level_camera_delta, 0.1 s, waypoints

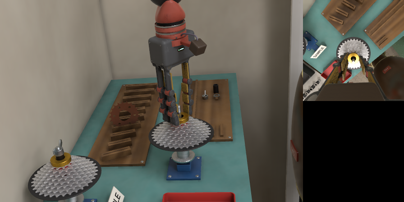R 12 424 826, 0 100 0, 76 0 64, 39. Base. Camera 577, -5 43 90, 99 12 0

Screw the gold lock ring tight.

R500500500501553499462 B500500500
